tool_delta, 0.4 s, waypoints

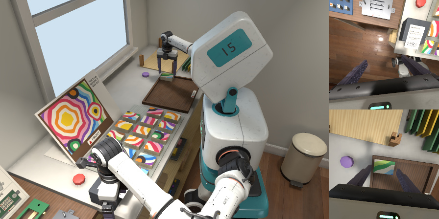R 24 886 1570, 2 100 5, 94 0 -33, 94. L -142 753 467, 0 100 0, 7 0 100, 128. Base. Camera 1805, 0 61 79, 100 -1 0

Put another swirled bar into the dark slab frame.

R376524480502498447500 L500500500 B500500500
